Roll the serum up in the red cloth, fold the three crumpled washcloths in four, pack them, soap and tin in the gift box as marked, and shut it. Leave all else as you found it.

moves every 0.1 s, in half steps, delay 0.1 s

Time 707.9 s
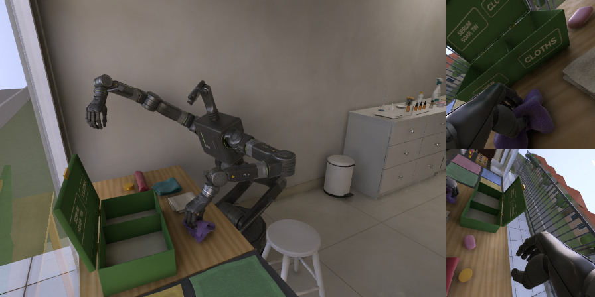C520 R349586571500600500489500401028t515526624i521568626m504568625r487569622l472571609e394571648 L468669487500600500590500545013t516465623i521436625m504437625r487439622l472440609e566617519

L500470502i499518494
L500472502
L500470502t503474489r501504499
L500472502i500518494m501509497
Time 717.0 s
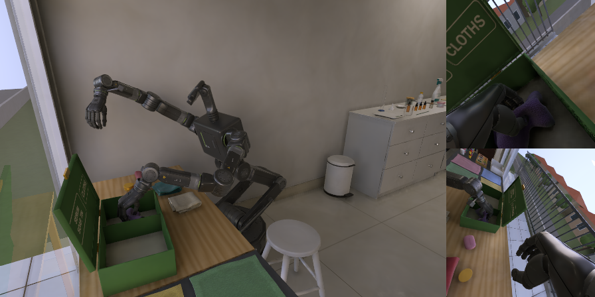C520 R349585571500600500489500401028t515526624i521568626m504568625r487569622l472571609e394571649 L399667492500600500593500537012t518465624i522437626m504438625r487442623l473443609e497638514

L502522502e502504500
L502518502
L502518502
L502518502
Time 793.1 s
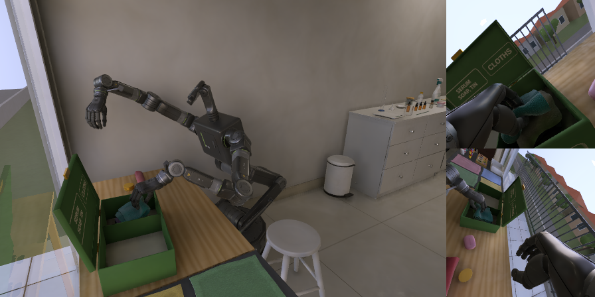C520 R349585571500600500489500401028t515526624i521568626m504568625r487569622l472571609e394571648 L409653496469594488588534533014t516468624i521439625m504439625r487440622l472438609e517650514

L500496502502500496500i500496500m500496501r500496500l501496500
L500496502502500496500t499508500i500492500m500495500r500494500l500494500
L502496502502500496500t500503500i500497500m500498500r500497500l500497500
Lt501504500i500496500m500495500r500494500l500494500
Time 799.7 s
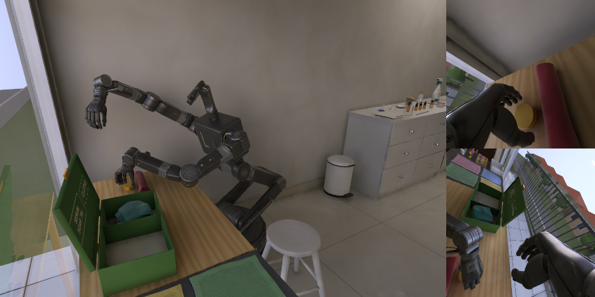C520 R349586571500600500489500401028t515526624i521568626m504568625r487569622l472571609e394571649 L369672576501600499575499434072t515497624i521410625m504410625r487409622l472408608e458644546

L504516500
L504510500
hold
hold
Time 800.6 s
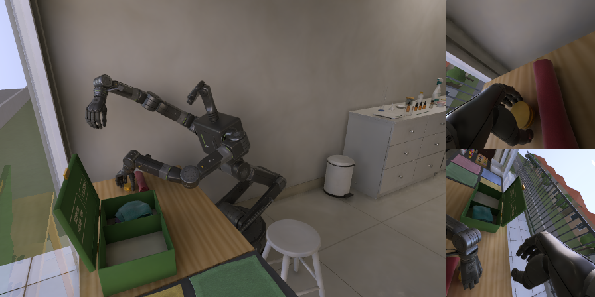C520 R349586571500600500489500401028t515526624i521568626m504568625r487569622l472571609e394571649 L369674577500600499575499434061t515491624i521415625m504415626r487414622l472413609e459646546

Lt500499500i500501500m500501500
Lt500497500i500505500m500505500r500505500l500505500
Lt500498500i500504500m500505500
Lm500505500r500505500
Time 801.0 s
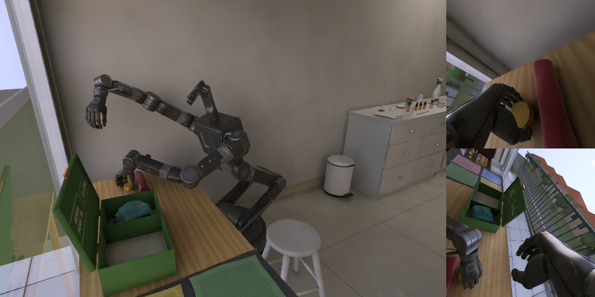C520 R349586571500600500489500401028t515526624i521568626m504568625r487569622l472571609e394571649 L369674577500600499575499434053t515487624i521420625m504419626r487418622l472417609e459646546

Lt500496500m500501500r500503500l500502500
Lt500491499i500504500m500502499
Lt500490499i500505500
Lt501488498i500507499m500503499r500505500l500505500
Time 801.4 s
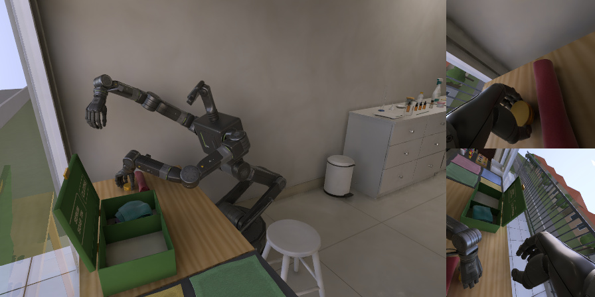C520 R349586571500600500489500401028t515526624i521568626m504568625r487569622l472571609e394571649 L369674577500600499575499434046t515482624i521421625m504421625r487421622l472419609e459646546

Lt501488498i500508499
Lt501487498i500510499m500505500r500506500l500505500
hold
hold
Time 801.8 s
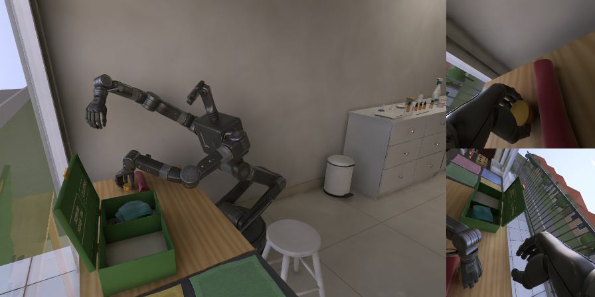C520 R349586571500600500489500401028t515526624i521568626m504568625r487569622l472571609e394571649 L369674577500600499575499434045t515482624i521422625m504422625r487427622l472425609e459646546

Lm500504499
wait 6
L502476498
L502454498
L502442500
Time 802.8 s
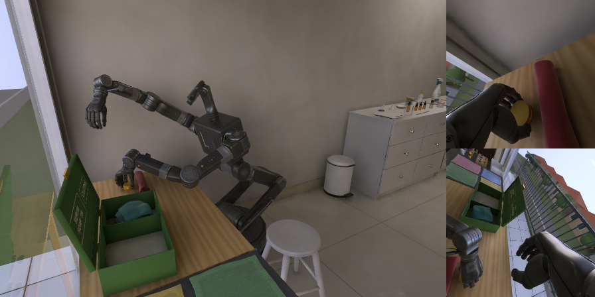C520 R349586571500600500489500401028t515526624i521568626m504568625r487569622l472571609e394571649 L369670576500600499575499434045t515482624i521422626m504422625r487427622l472425609e458644545

L504440496
L511428480500490500500
L518412461500478500500
L528410447500474500500
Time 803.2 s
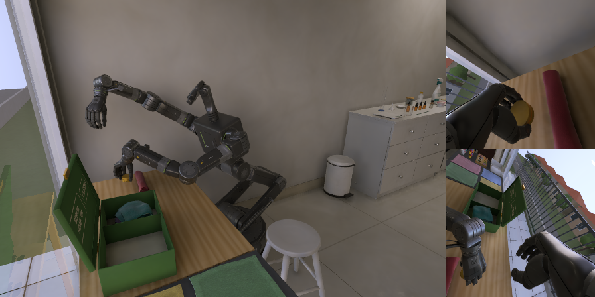C520 R349586571500600500489500401028t515526624i521568626m504568625r487569622l472571609e394571649 L370655572500600499580499440045t515482624i521422626m504422625r487427622l472425609e458637542

L532414437500474500500e520458457
L533422429500474500500
L537430420500474500500
L541438414500472498500
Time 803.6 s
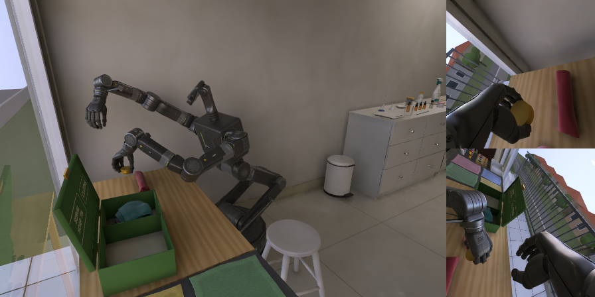C520 R349586571500600500489500401028t515526624i521568626m504568625r487569622l472571609e394571649 L377639557500600500590500457045t515482624i521422626m504422625r487427622l472425609e463629533

L541446412500474498500
L535458423500480500500
L528472439500484500500
L524478449500486498500
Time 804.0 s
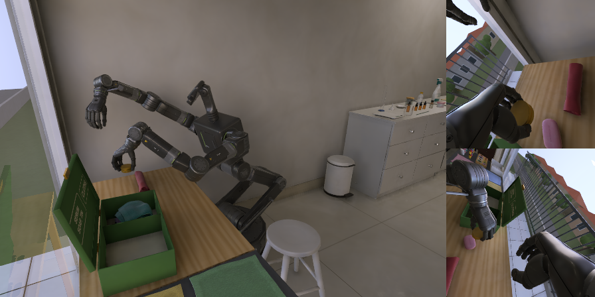C520 R349585571500600500489500401028t515526624i521568626m504568625r487569622l472571609e394571649 L384630541501600500596499472045t515482624i521422626m504422625r487427622l472425609e470625526

L524480449498486498500
L524482449498486500500
L526484447500486500500
L526486447500488500500
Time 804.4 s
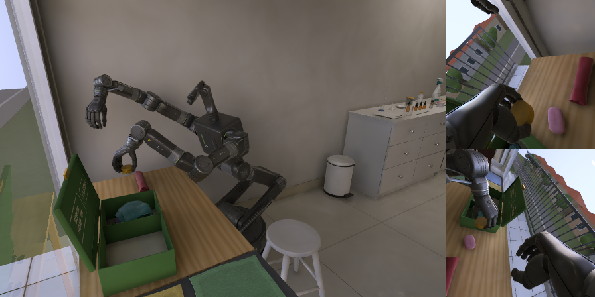C520 R349585571500600500489500401028t515526624i521568626m504568625r487569622l472571609e394571649 L389627529502600500598498482045t515482624i521422626m504422625r487427622l472425609e474623522

L526486447500488500500
L526488447498486500500
L524490447498486500500
L524492447500488500500
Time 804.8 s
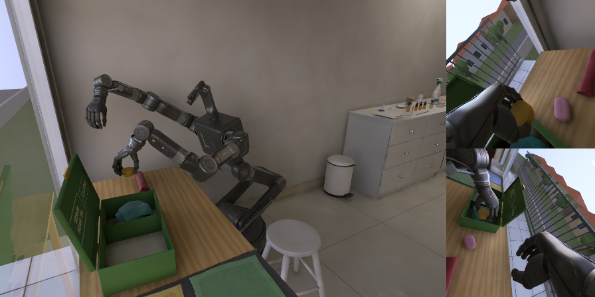C520 R349585571500600500489500401028t515526624i521568626m504568625r487569622l472571609e394571649 L394625518502600499600498492045t515482624i521422626m504422625r487427622l472425609e479622519

L526494443500486500500
L535498425500480498500
L542500406500476498500e537490481
L546506398500474500500e539492480
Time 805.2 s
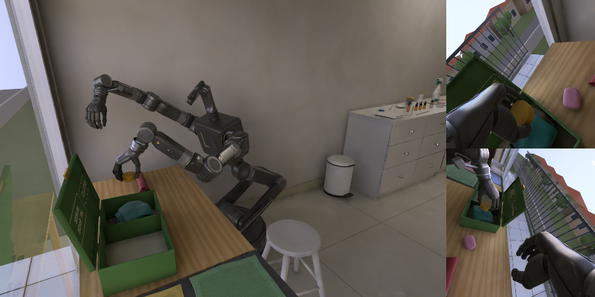C520 R349586571500600500489500401028t515526624i521568626m504568625r487569622l472571609e394571649 L401625501503600500600497506045t515482624i521422626m504422625r487427622l472425609e486621515

L544512404500474500500e535498485
L542520408498472500500
L539528414498472498500
L535534423500474498500
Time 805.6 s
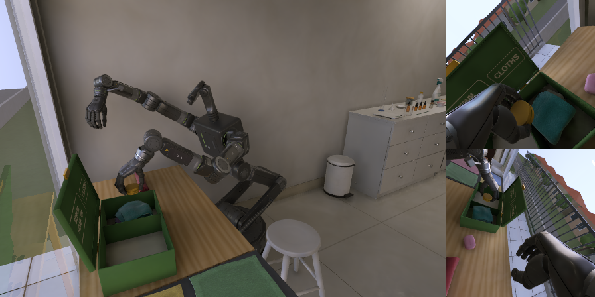C520 R349586571500600500489500401028t515526624i521568626m504568625r487569622l472571609e394571649 L410629481503600501597497526045t515482624i521422626m504422625r487427622l472425609e493621512

L531538433500476500500
L530544441498484500500
L524550451
L520558461
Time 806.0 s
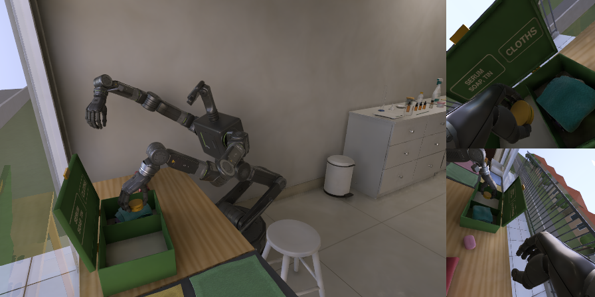C520 R349585571500600500489500401028t515526624i521568626m504568625r487569622l472571609e394571649 L416639467503600501593497537045t515482624i521422626m504422625r487427622l472425609e497625511

L515564473500500500500
L510564488t502487498i499509498m501504499
L506560500
L504558506
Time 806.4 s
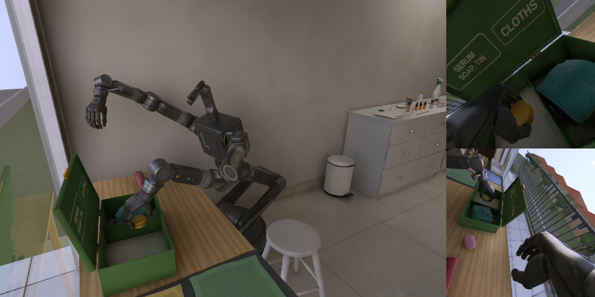C520 R349585571500600500489500401028t515526624i521568626m504568625r487569622l472571609e394571649 L419652463503600501593497537045t515482624i521422625m504422625r487427622l472425609e500630511

L504556506
L502548504
L500538502
L500534502
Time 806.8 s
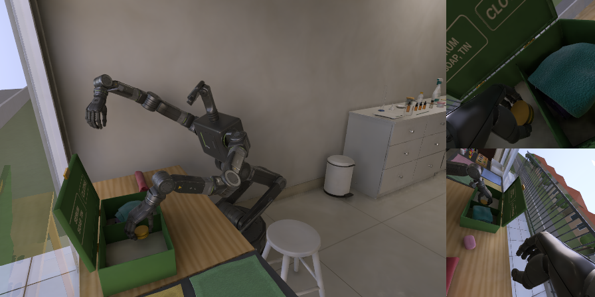C520 R349585571500600500489500401028t515526624i521568626m504568625r487569622l472571609e394571649 L419665464503600501593497537045t516482624i521422625m504422625r487427622l472425609e503638512

L500530504
L500518504
hold
hold
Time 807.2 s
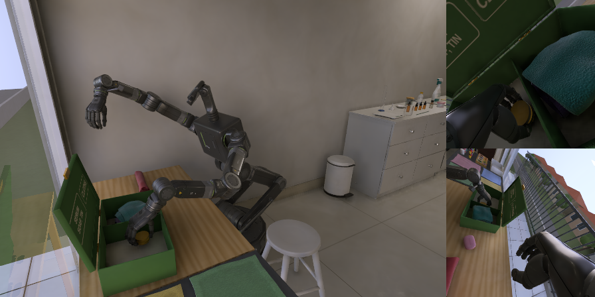C520 R349585571500600500489500401028t515526624i521568626m504568625r487569622l472571609e394571649 L419669464503600501593497537045t516482624i521422625m504422625r487427622l472425609e504640512

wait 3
L500496506e498492500
Le498492500
L500494504t500487498
hold
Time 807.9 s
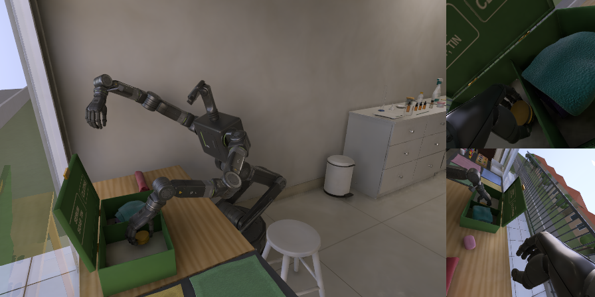C520 R349585571500600500489500401028t515526624i521568626m504568625r487569622l472571609e394570649 L419669464503600501593497537045t516482624i521422625m504422625r487427622l472425609e504639512

hold
L502498502
L502500502
L502502502
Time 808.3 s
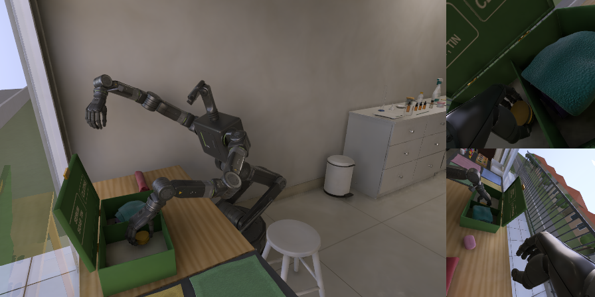C520 R349586571500600500489500401028t515526624i521568626m504568625r487569622l472571609e394570649 L419670464503600501593497537045t516482624i521422625m504422625r487427622l472425609e504639512

L500504502500500502500
L500504502
L502502502498500502500
L502500502
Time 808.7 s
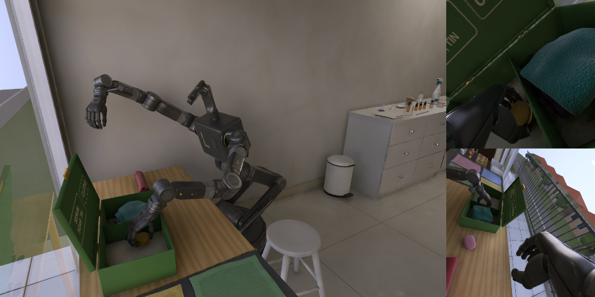C520 R349586571500600500489500401028t515526624i521568626m504568625r487569622l472571609e394570649 L419671464502600501593498537045t516482624i521422625m504422625r487427622l472425609e505640512

hold
hold
hold
L500500504
L500502504500500502500
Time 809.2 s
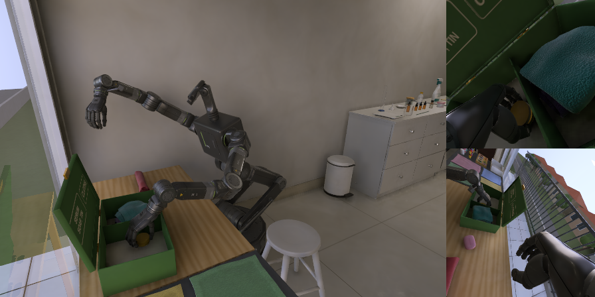C520 R349585571500600500489500401028t515526624i521568626m504568625r487569622l472571609e394570649 L419672464502600500593498537045t516482624i521422625m504422625r487427622l472425609e505641512

L502502502
hold
hold
hold
L500500504
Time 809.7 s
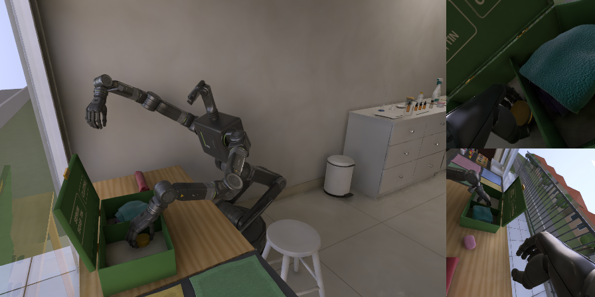C520 R349585571500600500489500401028t515526624i521568626m504568625r487569622l472571609e394570649 L419673464501600500593499537045t515482624i520422625m504422625r487427622l472425609e506641512

L500502504
L500504502
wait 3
L500502504
hold
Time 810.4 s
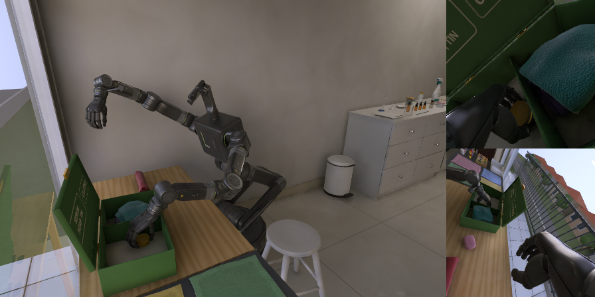C520 R349586571500600500489500401028t515526624i521568626m504568625r487569622l472571609e394571649 L419673464501600500593499537045t515482624i520422625m504423625r487427622l472425609e505641512

L500500502
hold
Lt500488498i500508500m500503500
L502498504t500491499i500506500m500502500
Lt500497500i500502500m500501500
Lt500501500i500500499m500500499r500499500l500499500
Lt500501500i500499500m500499500r500498500l500498500
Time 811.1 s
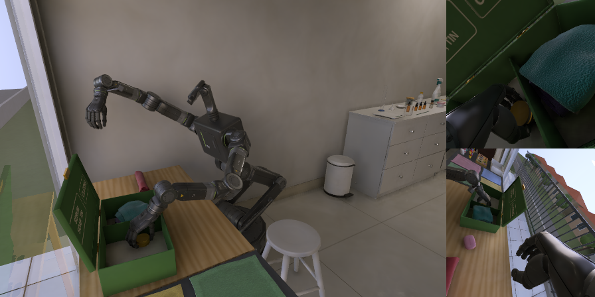C520 R349586571500600500489500401028t515526624i521568626m504568625r487569622l472571609e394571649 L419673464501600501593499537047t515483624i521422625m504422625r487427622l472425609e505641512

Lt500502500i500498500m500498500r500497500l500497500
Lt500502500i500498500m500497500r500497500l500497500
L500496502t500504500i500496500m500496500r500496500l500496500
hold
Lt500502500m500499500
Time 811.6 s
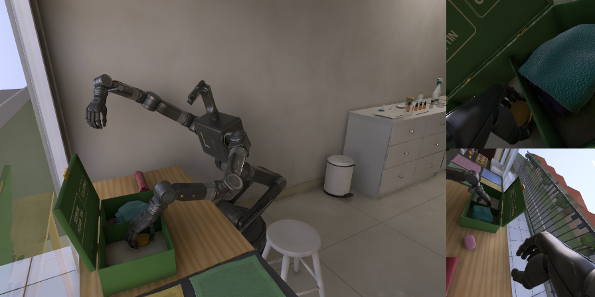C520 R349585571500600500489500401028t515526624i521568626m504568625r487569622l472571609e394570649 L419673464501600501593499537053t515487624i521418625m504418625r487423622l472420610e505641512

Lt500502500i500501500r500496500l500496500
Lt500503500i500499500m500499500r500493500l500494500
Lt500508500i500494500m500493500r500489500l501493500
Ll501495500
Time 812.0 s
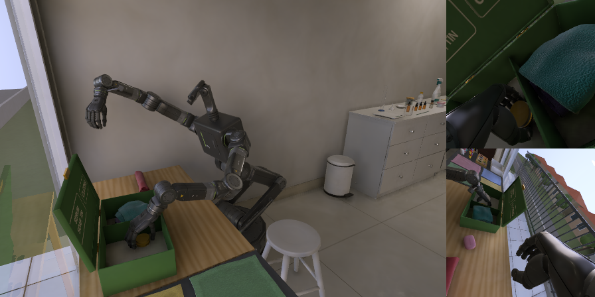C520 R349585571500600500489500401028t515526624i521568626m504568625r487569622l472571609e394570649 L419673464501600501593499537060t515491624i521416625m504416625r487416622l472413610e505641512

hold
Ll500497499
hold
L500492502
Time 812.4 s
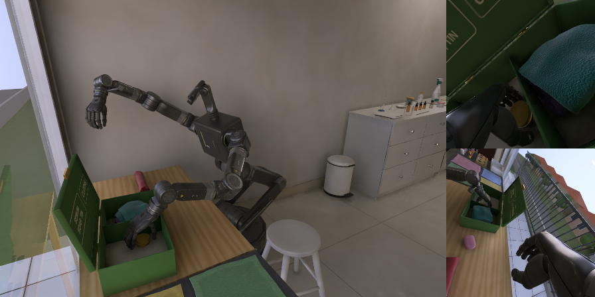C520 R349585571500600500489500401028t515526624i521568626m504568625r487569622l472571609e394570649 L419673464501600501593499537070t515496624i521411625m504411625r487411622l473410609e505641512

L500480502
L500466502
L500458502
L500454502
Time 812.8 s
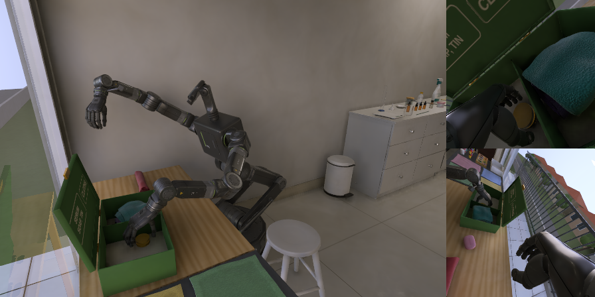C520 R349585571500600500489500401028t515526624i521568626m504568625r487569622l472571609e394570649 L419667464501600501593499537070t515496624i521411625m504411625r487411622l472409608e505639512

L500442502
L500428502
L498420502
L498424502
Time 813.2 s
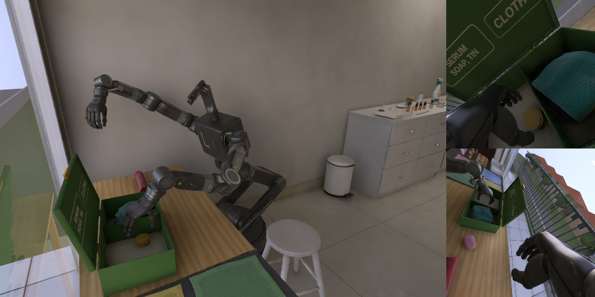C520 R349585571500600500489500401028t515526624i521568626m504568625r487569622l472571609e394570649 L419654464501600501593499537070t515496624i521411625m504411625r487411622l472409608e502632511

L500452502
hold
hold
hold
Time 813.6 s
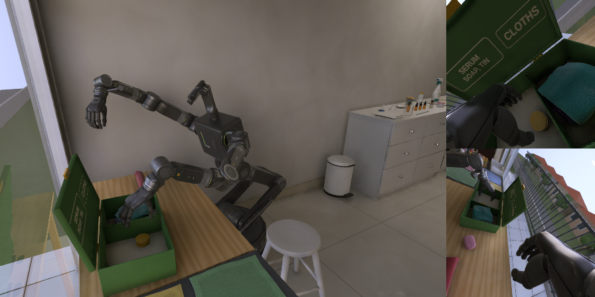C520 R349586571500600500489500401028t515526624i521568626m504568625r487569622l472571609e394570649 L418648463501600501593499537070t515496624i521411625m504411625r487411622l472409608e500629511

L497476514498496500500t500502500i500497500m500498500r500497500l500498499
L491456528498490502500t500504500i500496500m500496500r500496500l500496499
L486450543498488502500i500496500
L482456553500488500500
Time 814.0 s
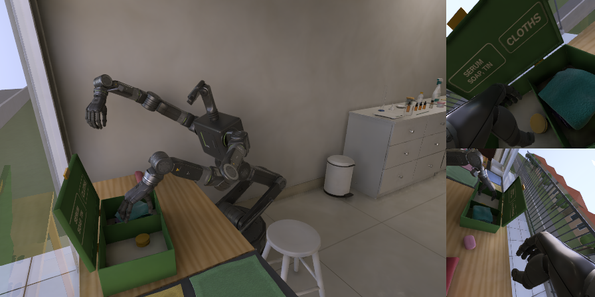C520 R349585571500600500489500401028t515526624i521568626m504568625r487569622l472571609e394570649 L417641468500600500591500542076t515499624i521408625m504408625r487407622l473406607e500628511

L476460563500490500500
L475464573500490500500e484492503
L471470583500488500500
L470474589500488500500
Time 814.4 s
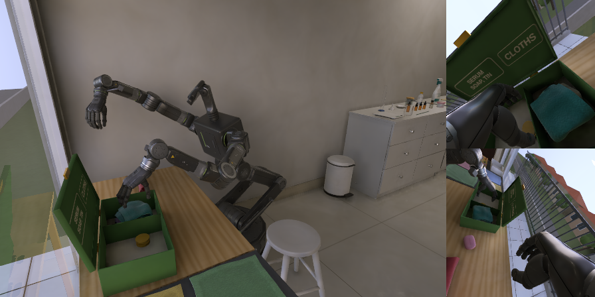C520 R349586571500600500489500401028t515526624i521568626m504568625r487569622l472571609e394571649 L411634483500600499587500550078t515500624i521407625m504407625r487407622l472405607e497627511

L466480595500490500500
L466486597502490500500
L466494599502488500500
L466500599500488500500
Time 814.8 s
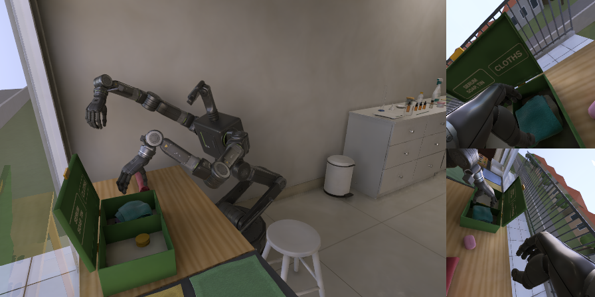C520 R349585571500600500489500401028t515526624i521568626m504568625r487569622l472571609e394571649 L404632503500600500582500557078t515500624i521407625m504407625r487407622l472405607e489627514

L466508597500490498500
L466514595500490498500e451504526
L468522589500488500500e455508528
L471530583500488500500e457514532
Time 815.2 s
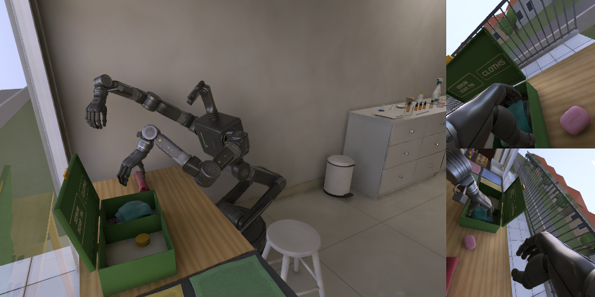C520 R349586571500600500489500401028t515526624i521568626m504568625r487569622l472571609e394571649 L396635523500600499577500564078t515500624i521407625m504407625r487407622l472405607e479629520

L475538577500490500500
L479548569500490500500
L480558555
L486566545
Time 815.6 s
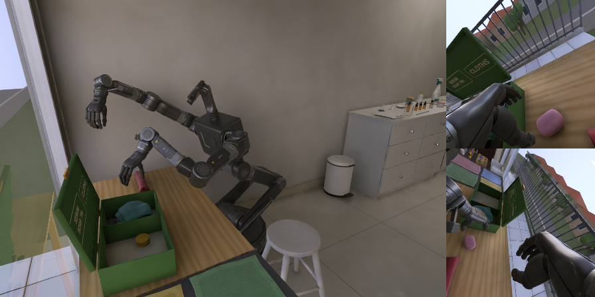C520 R349586571500600500489500401028t515526624i521568626m504568625r487569622l472571609e394571649 L391645538500600499573500569078t515500624i521407625m504407625r487407622l472405607e472634526

L491576528
L497578516
L500550508
hold
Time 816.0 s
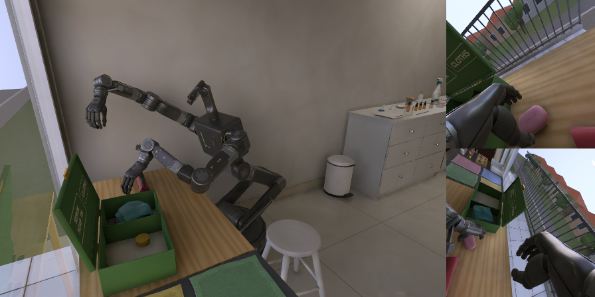C520 R349586571500600500489500401028t515526624i521568626m504568625r487569622l472571609e394571649 L389660542500600500573500569078t515500624i521407625m504407625r487407622l472405607e473643528

L502498500
hold
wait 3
L502498498
hold
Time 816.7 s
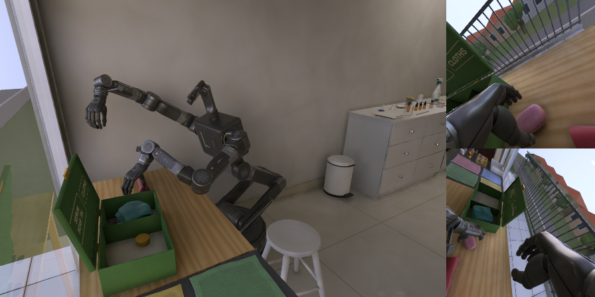C520 R349586571500600500489500401028t515526624i521568626m504568625r487569622l472571609e394571649 L389661542500600500573500569078t515500624i521407625m504407625r487407622l472405607e474643528

hold
hold
L502514498500498500500
L502532496500496500500e508512498
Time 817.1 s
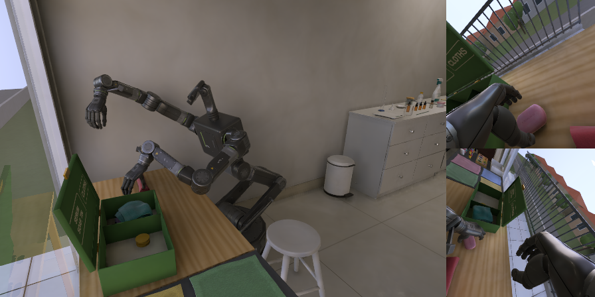C520 R349585571500600500489500401028t515526624i521568626m504568625r487569622l472571609e394570649 L389662541500600500572500569078t515500624i521407625m504407625r487407622l472405607e474644528

L504542494500494500500
L504540494500494500500
L502532498
L502524500
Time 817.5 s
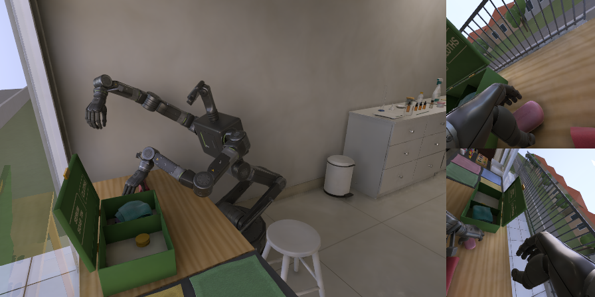C520 R349586571500600500489500401028t515526624i521568626m504568625r487569622l472571609e394571649 L389670540500600500570500572078t515500624i521407625m504407625r487407622l472405607e476648528

L502520500
L502516500
L502510502
hold
